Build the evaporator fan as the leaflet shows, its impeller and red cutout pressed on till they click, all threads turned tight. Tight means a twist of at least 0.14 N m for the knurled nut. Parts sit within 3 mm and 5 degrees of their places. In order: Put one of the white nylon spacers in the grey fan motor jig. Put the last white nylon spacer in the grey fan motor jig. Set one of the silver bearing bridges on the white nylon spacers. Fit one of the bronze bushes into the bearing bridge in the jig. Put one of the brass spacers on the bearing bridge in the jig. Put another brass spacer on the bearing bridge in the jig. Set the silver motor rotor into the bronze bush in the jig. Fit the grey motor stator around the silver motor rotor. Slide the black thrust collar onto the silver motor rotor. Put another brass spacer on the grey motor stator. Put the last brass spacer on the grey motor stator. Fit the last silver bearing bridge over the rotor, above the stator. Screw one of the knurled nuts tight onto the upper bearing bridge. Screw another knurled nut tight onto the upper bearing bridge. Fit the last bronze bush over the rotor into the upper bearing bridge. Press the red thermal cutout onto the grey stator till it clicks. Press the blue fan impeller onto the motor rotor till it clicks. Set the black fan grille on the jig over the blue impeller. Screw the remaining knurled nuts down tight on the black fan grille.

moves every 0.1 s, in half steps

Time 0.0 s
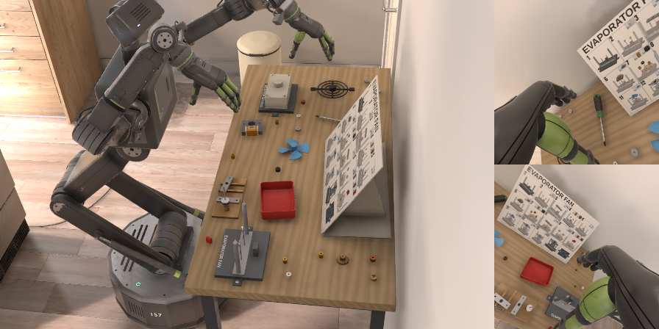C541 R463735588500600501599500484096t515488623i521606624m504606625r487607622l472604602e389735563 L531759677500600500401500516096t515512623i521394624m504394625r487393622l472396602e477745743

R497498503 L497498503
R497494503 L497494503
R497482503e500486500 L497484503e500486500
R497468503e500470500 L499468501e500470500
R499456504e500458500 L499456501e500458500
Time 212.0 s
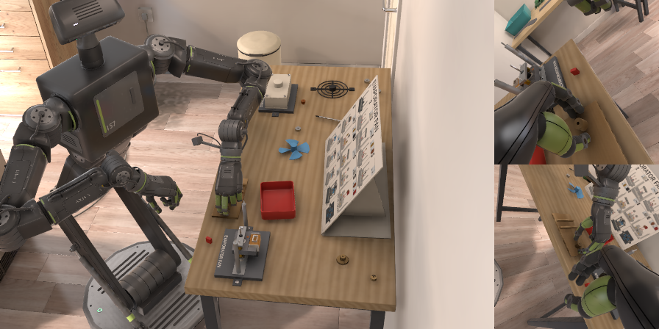C541 R423804564500600500586500551020t515529625i524565625m506564625r490540566l479539560e339763511 L462825584499600500515500599031t515476625i524430626m507430625r490459566l479461559e487777681

L499494501
L501474501
L506454503500498500500t500501500i500499500m500499500
L528452504500490500500
L555460505500480500500
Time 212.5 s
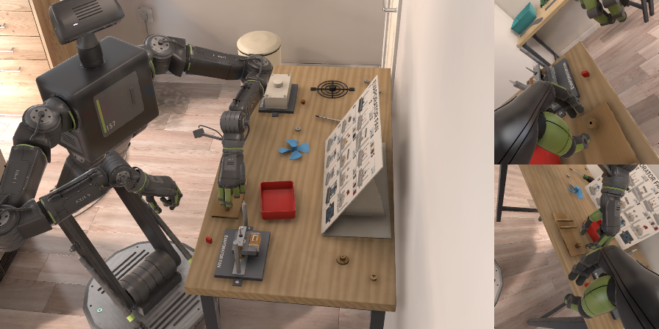C541 R423804564500600500586500551020t515529625i524565625m506564625r490540566l479539560e339763511 L465818584499600500512500599032t515477625i524429626m507430626r490459566l479461559e488774682

L581466507500470500500
L594470507500466500500
L594474507500466500500
L584476506499470499500
L563482506500476497500
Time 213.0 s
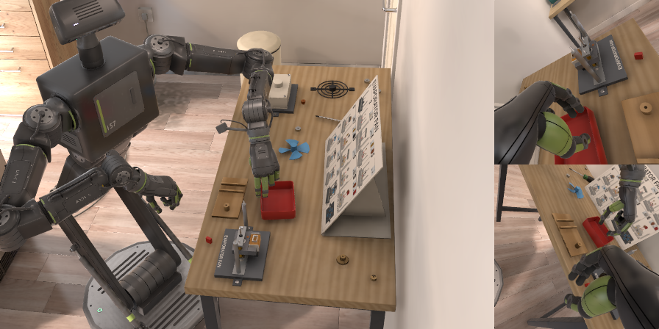C541 R423804564500600500586500551020t515529625i524565625m506564625r490540566l479539560e339763511 L488810585498600500483500599033t515477625i524429626m507429626r490459566l479461559e489769685

L543486504501482499500e504486501
L520492502
L504496501
hold
L499498501499500499500
hold
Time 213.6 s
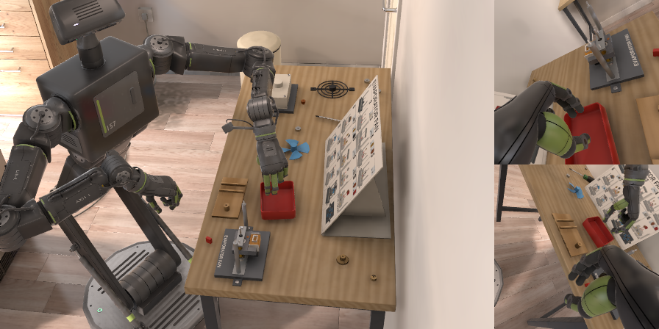C541 R423804564500600500586500551020t515529625i524565625m506564625r490540566l479539560e339763511 L494809585499600500475500597033t515477625i524429626m507429626r490459566l479461559e490767686

hold
hold
B501504506
B504512516
B506521529
B508530540
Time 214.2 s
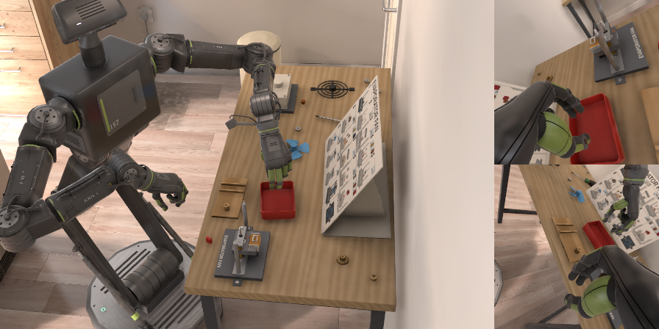C541 R429804568500600500584499554020t515529625i524565625m506564625r490540566l479539560e349763512 L499808593500600500471500596033t515477625i524429626m507429626r490459566l479461559e492767694

B510538550
B512544557
B513549565
B514553572
B514556576
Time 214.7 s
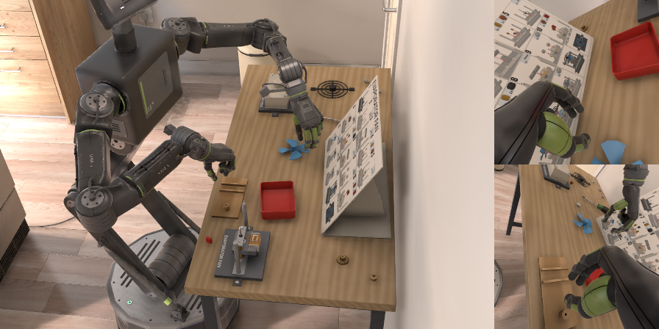C541 R459804596500600500572500570020t515529625i524565625m506564625r490540566l479539560e397763526 L524809634499600500453500588033t515477625i524429626m507429626r490459566l479461559e495767735

B514558577
B514559579
B514558578
B514555574
B513552569
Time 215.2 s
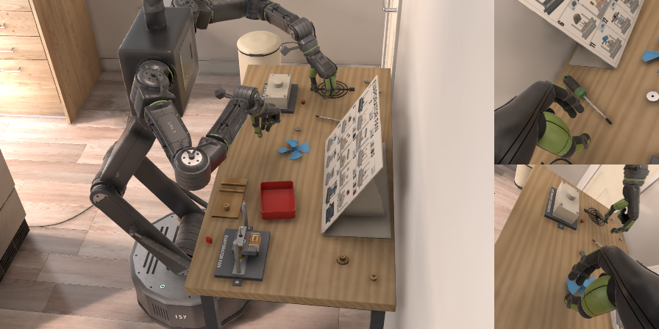C541 R494804650500600500546500589020t515529625i524565625m506564625r490540566l479539560e451763559 L543809706499600499427500569033t515477625i524429626m507429626r490459566l479461559e486767788

B512547563
B511541555
B509533545
B507526535
B505517524
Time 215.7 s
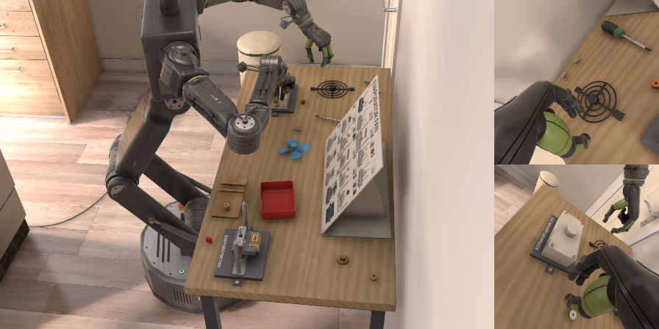C541 R505804687500600499528501596020t515529625i524565625m506564625r490540566l479539560e481763589 L543809751500600499416500554033t515477625i524429626m507429626r490459566l479461559e471767821

B503509512
hold
hold
hold
hold
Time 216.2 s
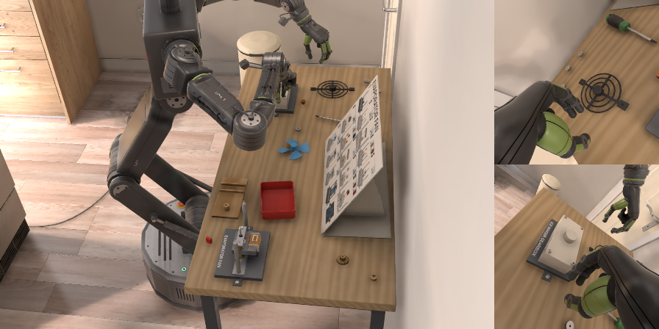C541 R506804690500600500526500597020t515529625i524565625m506564625r490540566l479539560e484763593 L542809755500600500415500552033t515477625i524429626m507429626r490459566l479461559e469767824

hold
hold
hold
hold
L501498499
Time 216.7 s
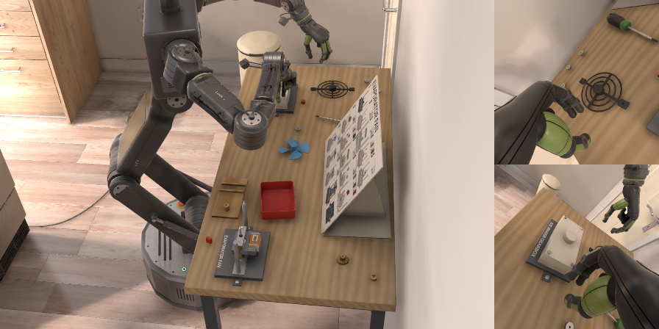C541 R506804690500600500526500597020t515529625i524565625m506564625r490540566l479539560e484763593 L543809755500600499414500552033t515477625i524429626m507429626r490459566l479461559e469767824

L520504494500494500500
L541510488500488500500
L562518483500484500500
L578522480500482500500
L587522477501478499500
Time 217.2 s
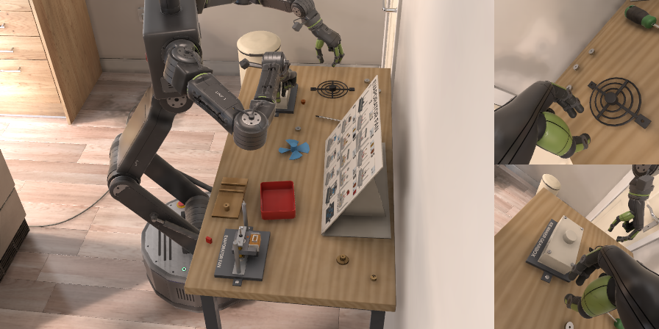C541 R506804690500600500526500597020t515529625i524565625m506564625r490540566l479539560e484763593 L555813752499600499409499542033t515477625i524429626m507429626r490459566l479461559e478770815

L588522475501476499500
L587524477501478499500
L587524477500478497500
L581522480500478497500e548496419
L573518483501480499500
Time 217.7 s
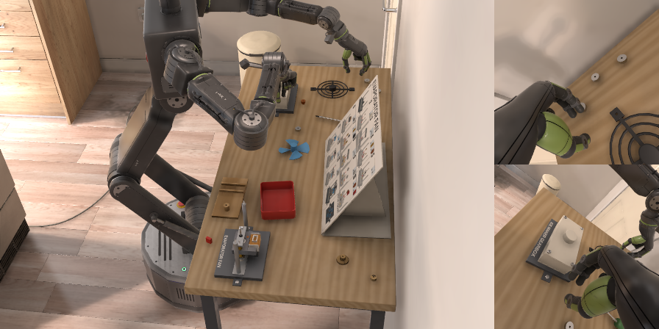C541 R506804690500600500526500597020t515529625i524565625m506564625r490540566l479539560e484763593 L577819746499600499403499524033t515477625i524429626m507429626r490459566l479461559e492771795

L555512488501486499500
L536508490500490497500
L517502496
hold
hold
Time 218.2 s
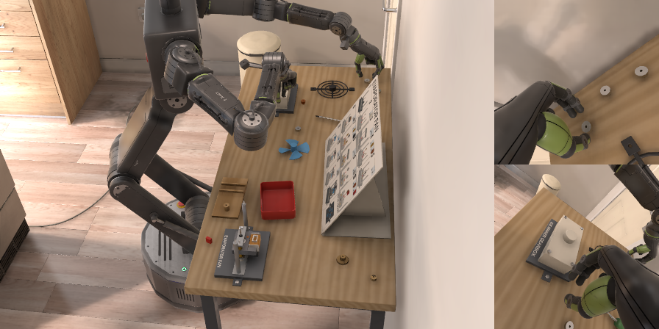C541 R506804690500600500526500597020t515529625i524565625m506564625r490540566l479539560e484763593 L588822742499600500401500515033t515477625i524429626m507429626r490459566l479461559e496770784

hold
hold
hold
L497514503
L496528502
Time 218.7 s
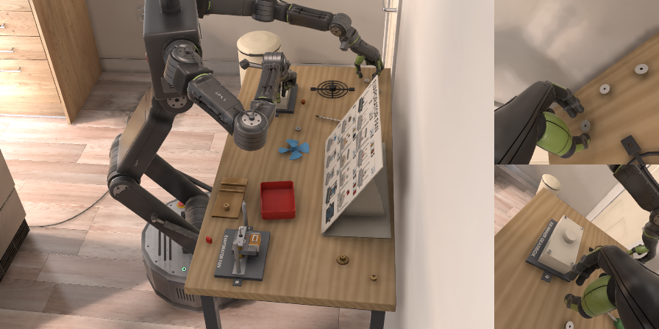C541 R506804690500600500526500597020t515529625i524565625m506564625r490540566l479539560e484763593 L588824743500600500401500515033t515477625i524429626m507429626r490459566l479461559e496771784

L496526502
L497514500
L496506502
hold
hold
Lt500494500i500506500m500506500
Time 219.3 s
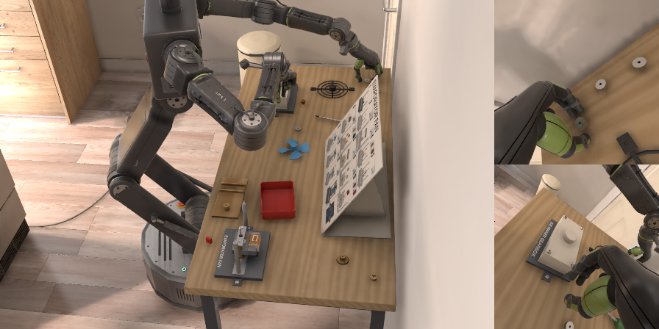C541 R506804690500600500526500597020t515529625i524565625m506564625r490540566l479539560e484763593 L588828743500600500401500515033t515477624i524429626m507429626r490459566l479461559e496773783

hold
Li500506500m500506500
Lt500495500i500506500m500506500
Lt500495500i500506500m500506500
Lt500495500i500506500m500506500
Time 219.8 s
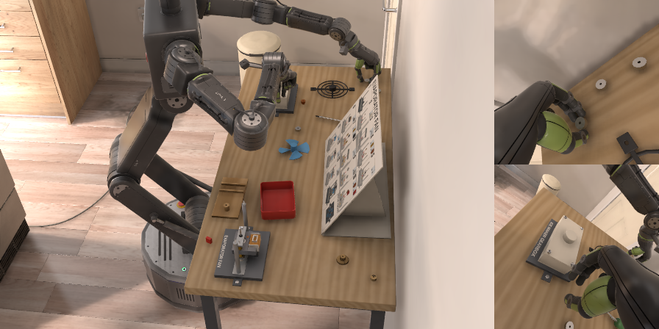C541 R506804690500600500526500597020t515529625i524565625m506564625r490540566l479539560e484763593 L588828743500600500401500515016t515470625i524439626m507439626r490459566l479461559e496773783

Lt500495500i500507500m500506500
L497500500t500497499i499502499m499502499
Lt501493498i499503498m499502498r500500499l500500499
Lt502488496i498504498m499504497r500500497l500500497
Ll501500497
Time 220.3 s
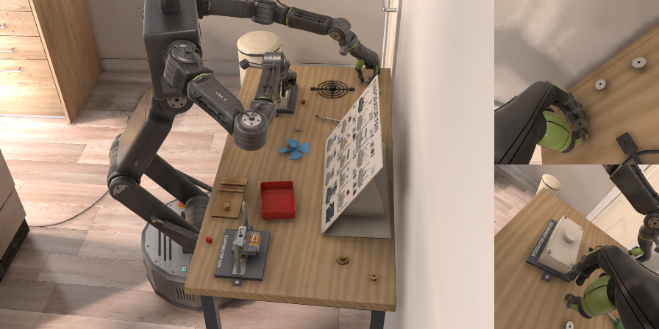C541 R506804690500600500526500597020t515529625i524565625m506564625r490540566l479539560e484763593 L588828743500600500401500515013t514469625i524441625m506442625r490459566l478461559e496773783

Li499506499r500500497
L499498501t501490497i499506498r500500497l501499498
Ll500500498
Lr500500497l500500498
R503498503500502500500t500495500i500505500m500505500 L499494501r500500497l500500498
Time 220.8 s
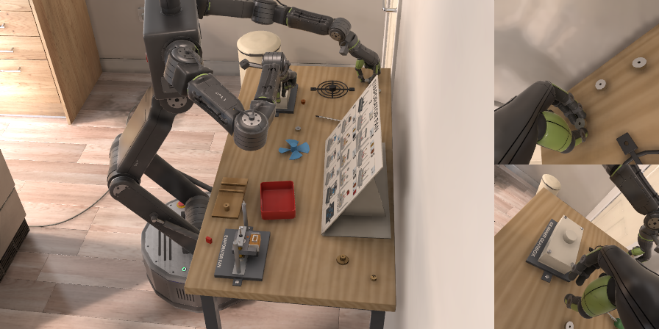C541 R506804690500600500526500597020t515529625i524565625m506564625r490540566l479539560e484763593 L588828743500600500401500515011t515468624i524441626m506442625r490460561l479460555e496773783

R523504508500510500500t500494500i500506500m500506500 L497476503
R546508512500518500500 L496456507r500499497l500499498
R569514520500526500500 L493458531500508500500
R586518525500534500500 L491470557500518500500
R595520527500538500500 L489484574500524500500r499499499l500499499
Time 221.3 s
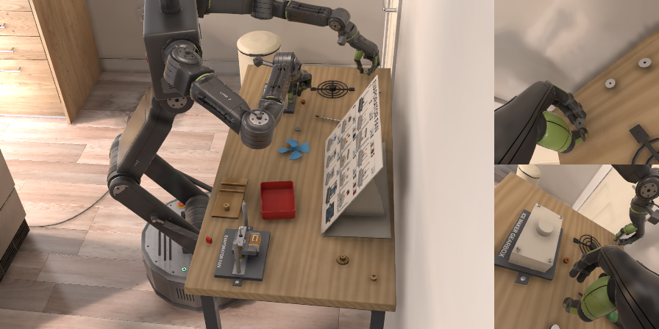C541 R521807693499600500544500590032t515524625i524571625m506570625r490540566l479539560e490766599 L587820749500600500402500521011t515468624i524441626m506442625r490459557l479459552e494770789

R596520526499538499500 L489494574500524500500
R599520526500538497500 L490498561500520500500
R600518524500538497500e536510555 L490496543499514501500
R600518521500540497500e537508561 L494496521
R600518524500540497500e535510565 L496498507500502500500
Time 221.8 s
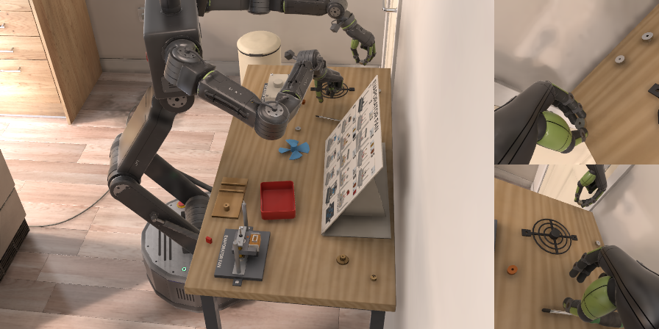C541 R548813700499600500573501569032t515524625i524571625m506570625r490540566l479539560e499770613 L585819763499600499407499536011t515468624i524441626m506442625r490458556l478458551e491770796

R597520524501538499500e533512568
R600518524501538499500e531508575
R600518524500538497500e530504582
R599518526500538497500
R593516523500536497500
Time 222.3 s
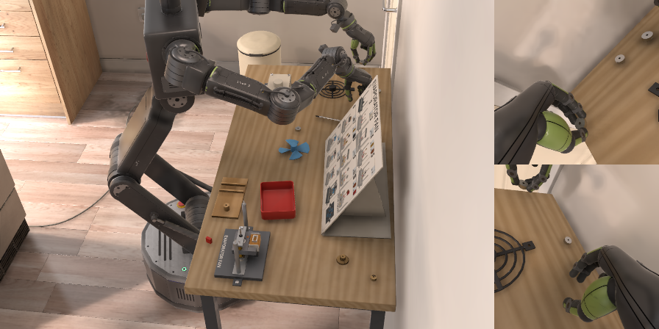C541 R575819706499600500592501539032t515524625i524571625m506570625r490540566l479539560e508771633 L585820763499600499407500536011t515468624i524441626m506442625r490458556l478458551e491770797

R583514519500532497500
R563510514500526497500
R543504510500518497500
R521500503500510497500
hold
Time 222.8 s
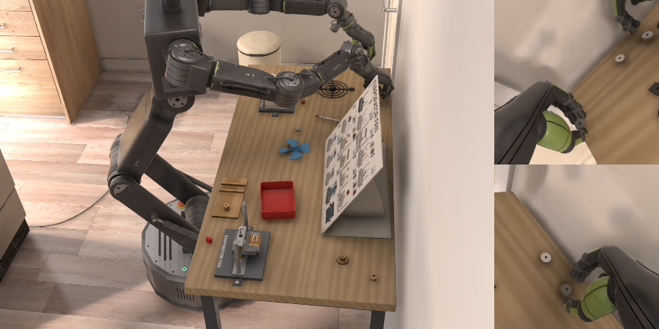C541 R590822710499600500598501520032t515524625i524571625m506570625r490540566l479539560e511770651 L585820763499600499407500536011t515468624i524441626m506442625r490458556l478458551e491770797

hold
Lt500490497i499507498r500499499
hold
R497498500
hold
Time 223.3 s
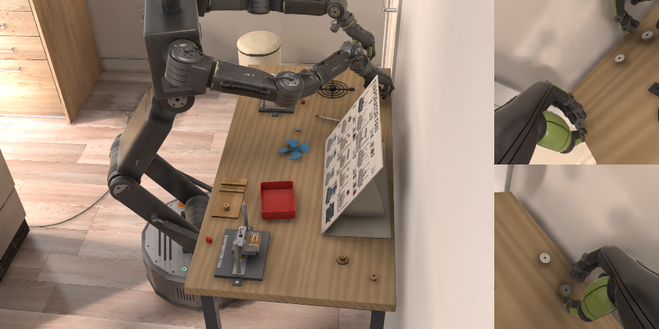C541 R591822710500600500598500520032t515524625i524571625m506570625r490540566l479539560e511770651 L585820763499600499407500536011t514468624i524442626m506442625r490457556l478458551e491770797

L497496497
hold
hold
hold
R497512500
R497526500
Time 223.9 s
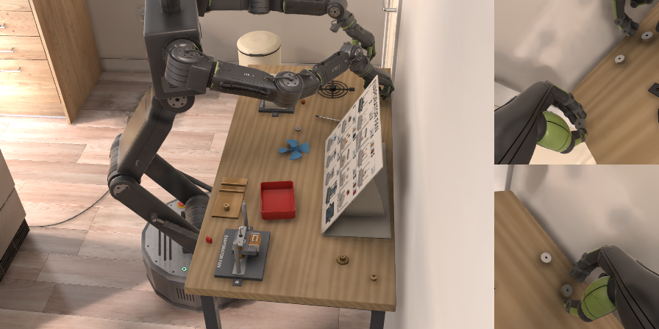C541 R591824710500600500598500520032t515524625i524571625m506570625r490540566l479539560e511771651 L585820763499600499407500536011t513468624i524442626m506442625r490457556l478458551e491770797

R497526500
R499514499
R497506497 Lt502490497m500504499
hold
hold
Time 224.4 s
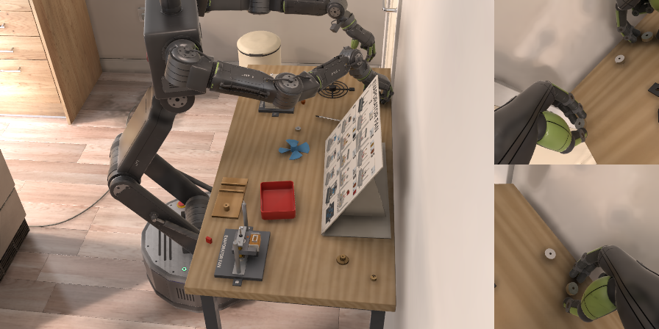C541 R591828710500600500598500520032t515524625i524571625m506570625r490540566l479539560e510773652 L585820763499600499407500536011t513468624i524442626m506441626r490457556l478458551e491770797

Rt500508500i500495500m500495500
hold
Ri500495500m500495500
Rt500506500i500495500m500495500
Rt500506500i500495500m500495500
